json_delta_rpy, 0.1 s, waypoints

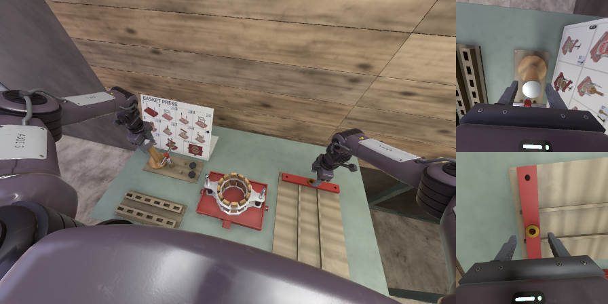R 576 -293 85, 0 0 -100, -100 0 0, 66. L 504 529 150, 0 0 -100, 100 0 0, 58. Base. Camera 128 20 797, 56 15 -82, 26 -97 0

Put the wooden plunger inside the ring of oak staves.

{"right": {"position": {"x": -0.2, "y": -0.2, "z": 0.2}}, "left": {"position": {"x": 0.2, "y": -0.5, "z": -13.4}, "rotation": {"roll": -0.4, "pitch": -0.3, "yaw": 0.5}}, "base": {"forward": 0.0, "left": -0.1, "turn_left": 0.0}}
